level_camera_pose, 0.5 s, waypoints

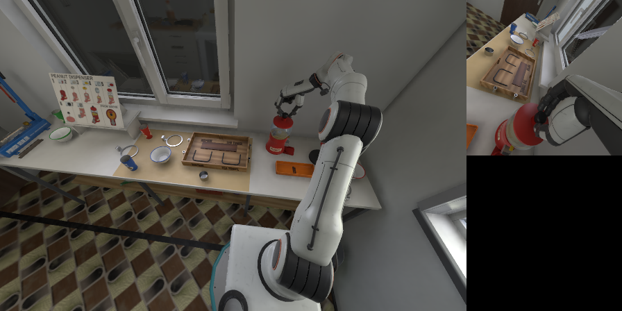R 287 527 703, 1 100 2, -91 1 41, 27, tips 21 42 177, 33 91 178, 9 89 178, -14 57 94, -30 56 85. Base. Camera 1589, 0 79 62, 100 0 0
R572632426501600502409501541027t500500500i500500500m500500500r500500500l500500500 B500500500

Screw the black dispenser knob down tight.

R571632426500600500402500521007t501514497i499494499m499492498r500500496l501500496
